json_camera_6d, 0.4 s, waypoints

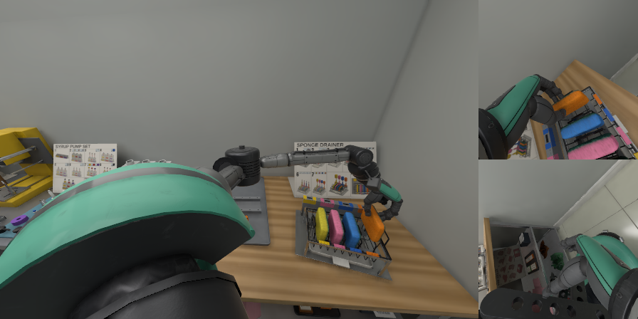R 177 750 115, 11 -41 91, 74 65 20, 96, tips 15 -12 123, 21 106 124, 4 106 125, -13 107 122, -28 104 102. L 439 177 514, 4 87 49, -95 -12 28, 19, tips 14 -29 124, 24 -63 125, 6 -63 125, -10 -41 59, -22 -41 54. Base. Head 63 28. Camera 1419, -4 -87 -49
{"right": {"position": [0.177, 0.750, 0.115], "rotation": [0.668, -0.643, -0.375, 0.735, 0.647, 0.200], "gripper": 0.096, "thumb": [0.015, -0.012, 0.123], "index": [0.021, 0.106, 0.124], "middle": [0.004, 0.106, 0.125], "ring": [-0.013, 0.107, 0.122], "little": [-0.028, 0.104, 0.102]}, "left": {"position": [0.439, 0.177, 0.514], "rotation": [-0.304, 0.472, -0.828, -0.952, -0.118, 0.282], "gripper": 0.019, "thumb": [0.014, -0.029, 0.124], "index": [0.024, -0.063, 0.125], "middle": [0.006, -0.063, 0.125], "ring": [-0.010, -0.041, 0.059], "little": [-0.022, -0.041, 0.054]}, "base": [0.000, 0.000, 0.000], "head": [1.099, 0.488]}

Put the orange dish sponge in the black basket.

{"right": {"position": [0.177, 0.751, 0.115], "rotation": [0.668, -0.643, -0.375, 0.736, 0.647, 0.200], "gripper": 0.096, "thumb": [0.015, -0.012, 0.123], "index": [0.021, 0.106, 0.124], "middle": [0.004, 0.106, 0.125], "ring": [-0.013, 0.107, 0.122], "little": [-0.028, 0.104, 0.102]}, "left": {"position": [0.439, 0.187, 0.521], "rotation": [-0.316, 0.476, -0.821, -0.948, -0.128, 0.290], "gripper": 0.004, "thumb": [0.015, -0.034, 0.123], "index": [0.024, -0.062, 0.125], "middle": [0.006, -0.060, 0.124], "ring": [-0.010, -0.041, 0.060], "little": [-0.022, -0.041, 0.053]}, "base": [0.000, 0.000, -0.001], "head": [1.096, 0.488]}
